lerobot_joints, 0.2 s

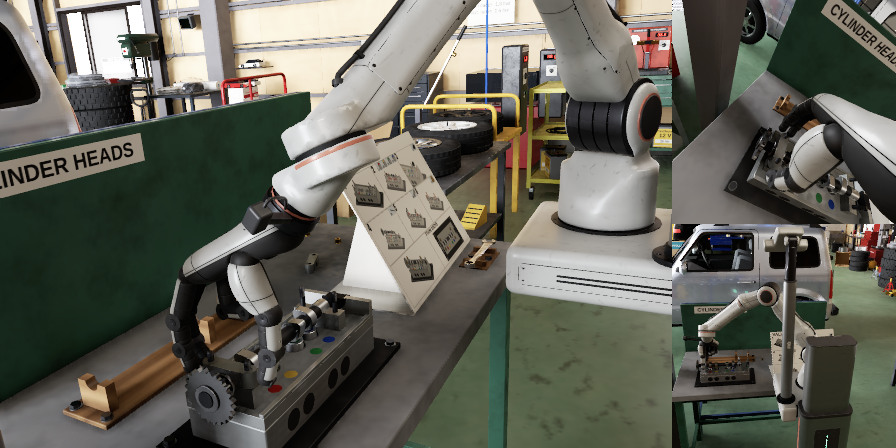R joints -67 34 95 -64 49 93, 417 576 120, 0 10 -100, 100 0 0, 81, tips 21 15 176, 33 118 178, 9 118 178, -14 58 92, -30 56 82. Torso joints 570. Base. Camera -13 1051 476, 47 -83 -29, -88 -48 -6
{"j1.pos": -67.0, "j2.pos": 34.3, "j3.pos": 95.2, "j4.pos": -63.9, "j5.pos": 48.7, "j6.pos": 92.6, "grip.pos": 59, "thumb_x.pos": 20.8, "thumb_y.pos": 15.3, "thumb_z.pos": 176.5, "index_x.pos": 33.4, "index_y.pos": 117.5, "index_z.pos": 177.9, "middle_x.pos": 9.0, "middle_y.pos": 117.6, "middle_z.pos": 178.0, "ring_x.pos": -14.1, "ring_y.pos": 57.7, "ring_z.pos": 92.4, "little_x.pos": -30.3, "little_y.pos": 55.9, "little_z.pos": 82.5, "t1.pos": 570.3, "forward.pos": 0.0, "left.pos": 0.0, "turn_left.pos": 0.0}

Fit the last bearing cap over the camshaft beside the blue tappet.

{"j1.pos": -66.9, "j2.pos": 33.5, "j3.pos": 95.1, "j4.pos": -63.3, "j5.pos": 49.4, "j6.pos": 91.3, "grip.pos": 67, "thumb_x.pos": 21.3, "thumb_y.pos": 9.3, "thumb_z.pos": 176.4, "index_x.pos": 33.4, "index_y.pos": 123.5, "index_z.pos": 177.9, "middle_x.pos": 9.0, "middle_y.pos": 124.1, "middle_z.pos": 178.0, "ring_x.pos": -14.1, "ring_y.pos": 56.7, "ring_z.pos": 93.4, "little_x.pos": -30.1, "little_y.pos": 56.0, "little_z.pos": 83.7, "t1.pos": 570.4, "forward.pos": 0.0, "left.pos": 0.0, "turn_left.pos": 0.0}
